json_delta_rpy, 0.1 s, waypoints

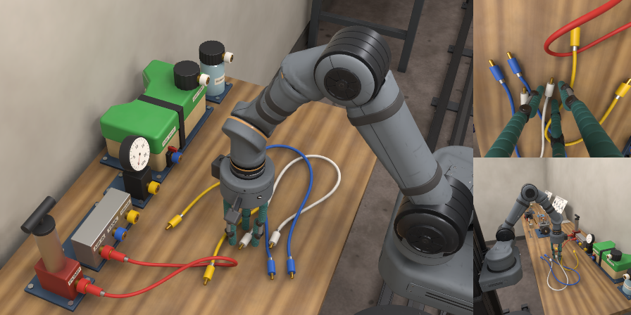R 424 135 14, 0 0 -100, 67 74 0, 39. Base. Camera 163 832 989, 26 -65 -71, -92 -38 1

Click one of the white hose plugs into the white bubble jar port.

{"arm": {"position": {"x": -1.1, "y": -2.2, "z": -6.0}, "rotation": {"roll": -0.1, "pitch": 0.2, "yaw": 0.0}, "grip": 0.09}, "base": {"forward": -0.1, "left": -0.1, "turn_left": 0.0}}
